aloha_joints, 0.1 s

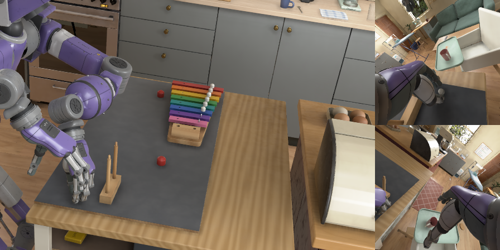R joints 20 70 47 120 78 -98 15, 388 -433 1097, 0 0 -100, 100 0 0, 96, tips 15 -12 123, 21 106 124, 4 106 125, -13 107 122. L joints 102 -8 -91 99 43 -75 61, 367 -250 916, 0 0 -100, -67 74 0, 23, tips 15 -27 124, 24 -65 125, 6 -66 125, -10 -40 66. Torso joints 419. Base. Camera 723 -1346 1767, -7 88 -48, 98 14 12
[1.773, -0.135, -1.581, 1.723, 0.757, -1.303, 1.073, 0.24, 0.015, -0.027, 0.124, 0.024, -0.065, 0.125, 0.006, -0.066, 0.125, -0.010, -0.040, 0.066, 0.353, 1.224, 0.817, 2.089, 1.365, -1.710, 0.256, 1.00, 0.015, -0.012, 0.123, 0.021, 0.106, 0.124, 0.004, 0.106, 0.125, -0.013, 0.107, 0.122, 0.419, 0.000, 0.000, 0.000]

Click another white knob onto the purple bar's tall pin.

[1.755, -0.131, -1.597, 1.717, 0.736, -1.289, 1.074, 0.16, 0.015, -0.031, 0.124, 0.024, -0.061, 0.125, 0.006, -0.062, 0.125, -0.010, -0.040, 0.065, 0.353, 1.224, 0.817, 2.089, 1.365, -1.710, 0.256, 1.00, 0.015, -0.012, 0.123, 0.021, 0.106, 0.124, 0.004, 0.106, 0.125, -0.013, 0.107, 0.122, 0.419, 0.000, 0.000, 0.000]
